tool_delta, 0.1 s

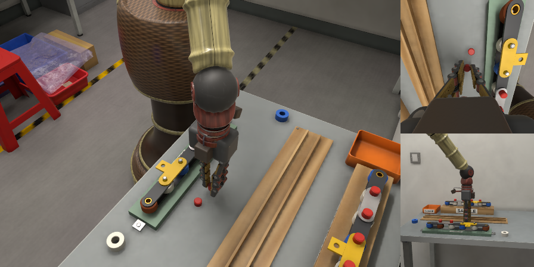R 18 651 475, -1 100 1, -84 -1 55, 17. Base. Camera 1481, -1 72 70, 100 1 0

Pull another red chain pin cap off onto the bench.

R500494520501501500491 B500500500
